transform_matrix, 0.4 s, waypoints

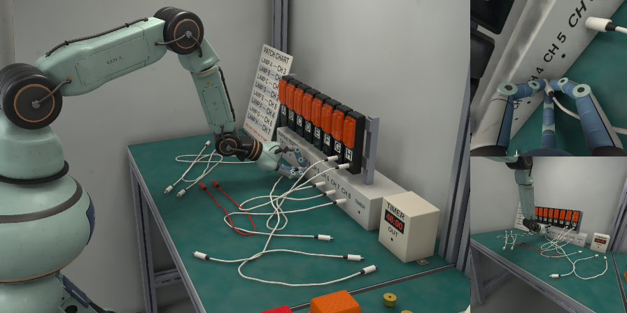R 683 102 35, 87 -12 -47, -48 -9 -87, 6, tips 0 -14 143, 9 5 146, -8 5 145. Base. Camera 23 -1136 681, 32 86 -40, 94 -35 -2
matrix: -0.061 -0.481 0.874 0.683 -0.989 -0.088 -0.118 0.102 0.134 -0.872 -0.471 0.035; gripper: 0.006; thumb: 0.000 -0.014 0.143; index: 0.009 0.005 0.146; middle: -0.008 0.005 0.145
base: 0.000 0.000 0.000

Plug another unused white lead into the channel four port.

matrix: -0.061 -0.484 0.873 0.681 -0.989 -0.088 -0.118 0.103 0.134 -0.871 -0.473 0.034; gripper: 0.010; thumb: 0.000 -0.017 0.143; index: 0.011 0.006 0.146; middle: -0.011 0.006 0.145
